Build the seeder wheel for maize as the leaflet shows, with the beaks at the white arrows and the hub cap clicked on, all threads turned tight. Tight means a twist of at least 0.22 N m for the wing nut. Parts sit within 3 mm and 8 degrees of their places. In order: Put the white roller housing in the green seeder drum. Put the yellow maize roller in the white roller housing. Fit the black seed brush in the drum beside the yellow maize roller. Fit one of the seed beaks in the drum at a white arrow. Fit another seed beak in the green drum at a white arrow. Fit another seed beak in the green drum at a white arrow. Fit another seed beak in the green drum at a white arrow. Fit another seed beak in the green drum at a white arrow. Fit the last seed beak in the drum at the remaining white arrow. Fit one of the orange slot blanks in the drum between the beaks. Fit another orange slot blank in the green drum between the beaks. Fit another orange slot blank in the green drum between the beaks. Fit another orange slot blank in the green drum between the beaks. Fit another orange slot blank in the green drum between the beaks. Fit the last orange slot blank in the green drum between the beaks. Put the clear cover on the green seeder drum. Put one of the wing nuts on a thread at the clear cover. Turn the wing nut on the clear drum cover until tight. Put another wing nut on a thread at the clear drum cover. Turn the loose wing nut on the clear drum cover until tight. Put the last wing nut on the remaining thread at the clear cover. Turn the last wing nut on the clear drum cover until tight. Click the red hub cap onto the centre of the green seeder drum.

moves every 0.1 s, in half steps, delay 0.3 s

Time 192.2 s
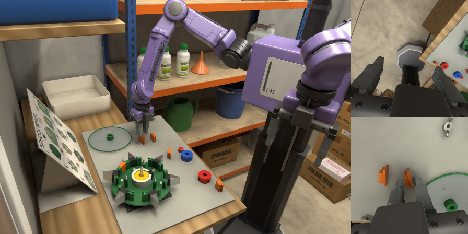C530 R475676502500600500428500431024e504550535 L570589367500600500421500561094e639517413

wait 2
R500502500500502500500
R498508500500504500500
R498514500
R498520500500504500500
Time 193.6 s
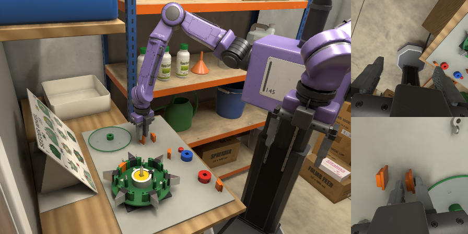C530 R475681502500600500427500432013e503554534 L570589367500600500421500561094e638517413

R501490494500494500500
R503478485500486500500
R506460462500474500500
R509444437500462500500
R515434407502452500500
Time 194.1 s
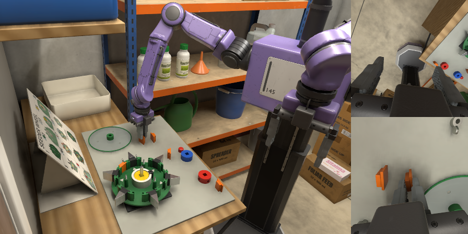C530 R475680502500600500428500431013e503553535 L570589367500600500421500561094e638517413

R519428384502444500500e502478473
R522430369500442500500
R522434361500442500500
R520444363498444500500
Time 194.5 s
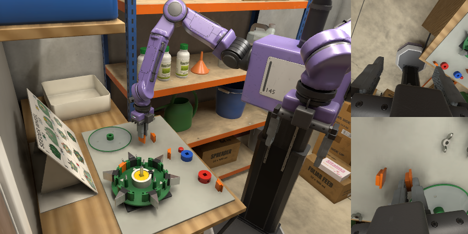C530 R476672492500600500443500418013e504548531 L570589367500600500421500561094e638517413

R520456369500444500500
R519474386498450500500
R515490405498458498500
R511504434498472498500
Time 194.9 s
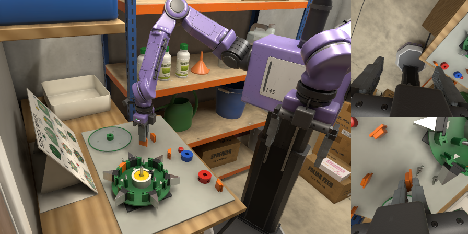C530 R480662470500600501472501404013e503547523 L570589367500600500421500561094e638517413

R506514462
R503514483498492500500
hold
hold
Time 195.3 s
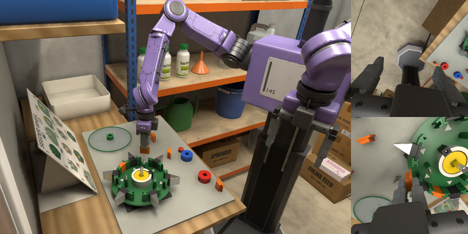C530 R482660456500600501494501400013e501549514 L570589367500600500421500561094e638517413

hold
hold
R498502502
R496504503
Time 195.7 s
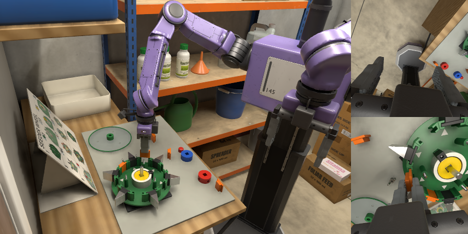C530 R482662454500600500497500400013e501550513 L570589367500600500421500561094e638517413

R496508503
R498510502
R500510500
R500512500
R500512500
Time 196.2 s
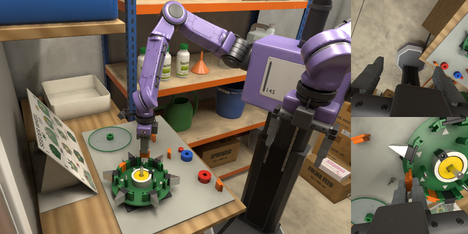C530 R482663455500600500496500400013e501550513 L570589367500600500421500561094e638517413

R500514500
R500518500
R500522500
R500526500
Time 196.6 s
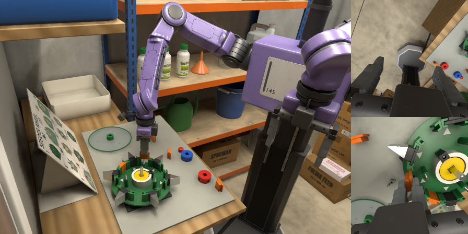C530 R482665455500600500496500400013e500551512 L570589367500600500421500561094e639517413

R500528500
R500524500e492518493
R500518500
R500510500
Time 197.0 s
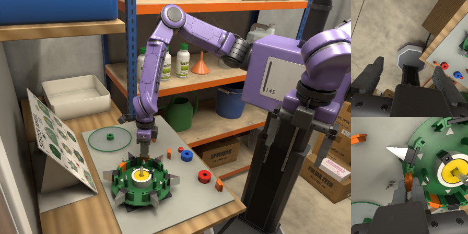C530 R482668455500600500496500400013e500553510 L570589367500600500421500561094e638517413

hold
hold
hold
R500502500502500500510
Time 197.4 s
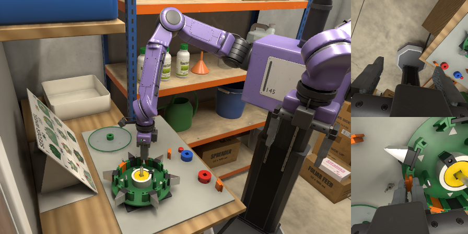C530 R482671455500600500496500400013e499555510 L570589367500600500421500561094e638517413

R500502500502500500508
R500502500
hold
R500500500
R500498500
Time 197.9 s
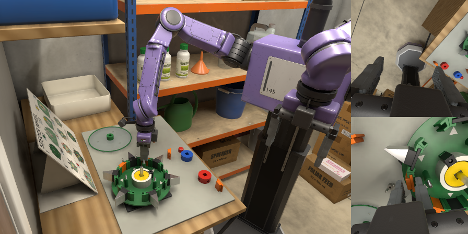C530 R482671455500600500496500400021e499555510 L570589367500600500421500561094e638517413

R500490510500504500500
R502478530500514500500
R508474566500534500503
R512480606500558500500
R517494641500578500500
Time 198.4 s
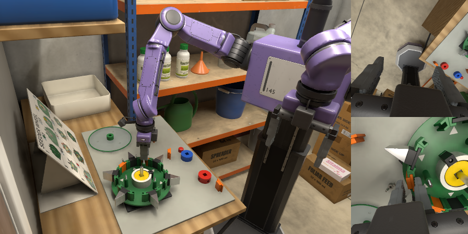C530 R482670456500600501494501400021e499554511 L570589367500600500421500561094e638517413

R520508661500590500500
R521520667500596500500
R520528663500598500500
R519534649502592500500e522476528
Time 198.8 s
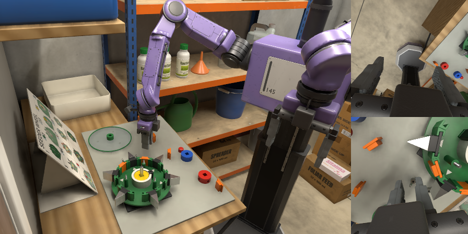C530 R484667475500600500459500409024e503546523 L570589367500600500421500561094e638517413

R516536625502582500500e512490516
R512536596502562500500e501502506
R507532562502540500500e493508497
R503526536e491512494
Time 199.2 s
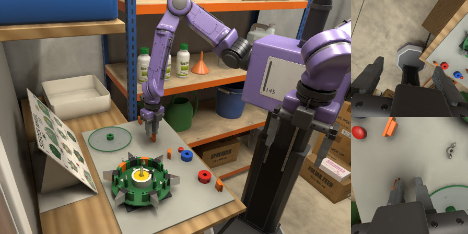C530 R487672499500600500420500440024e507542529 L570589367500600500421500561094e638517413

Re493508495
hold
hold
R500500500500500500500
